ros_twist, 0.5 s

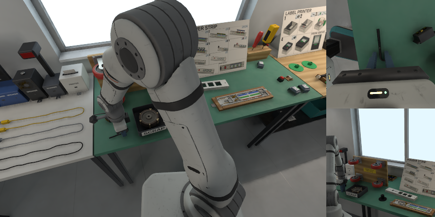R 363 317 12, 0 0 -100, 93 37 0, 22. Camera -1 146 633, 62 -3 -78, -5 -100 0

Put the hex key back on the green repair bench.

twist: {linear: {x: -0.031, y: -0.033, z: 0.172}, angular: {x: 0.29, y: -0.29, z: 0.00}}
gripper: {position: 0.060}
